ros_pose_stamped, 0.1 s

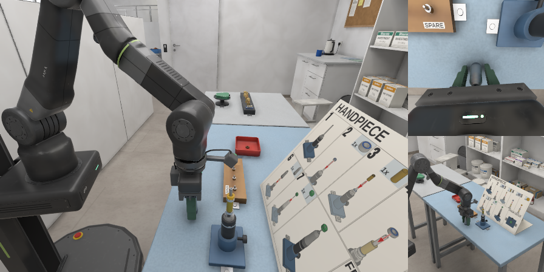R 513 -285 867, 0 1 -100, -15 -99 -1, 40. Camera 486 -666 1254, 13 88 -45, 99 -15 0
pose: {position: {x: 0.5130, y: -0.2854, z: 0.8672}, orientation: {x: -0.997, y: 0.073, z: 0.001, w: 0.003}}
gripper: {position: 0.0396}

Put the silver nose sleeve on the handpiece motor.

pose: {position: {x: 0.5128, y: -0.2854, z: 0.8673}, orientation: {x: -0.997, y: 0.074, z: 0.001, w: 0.003}}
gripper: {position: 0.0000}
